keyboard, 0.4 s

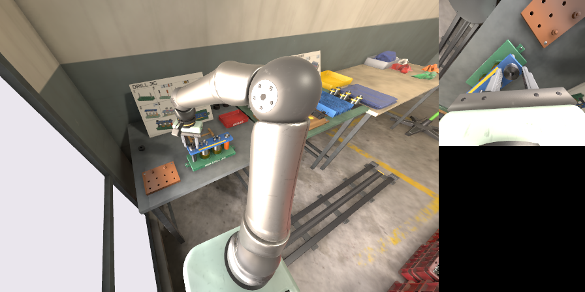R -124 470 462, 0 100 0, -99 0 16, 43. Base. Head -22 46. Camera 599, 0 72 69, 100 0 0

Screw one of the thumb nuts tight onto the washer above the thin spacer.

> q24 x24
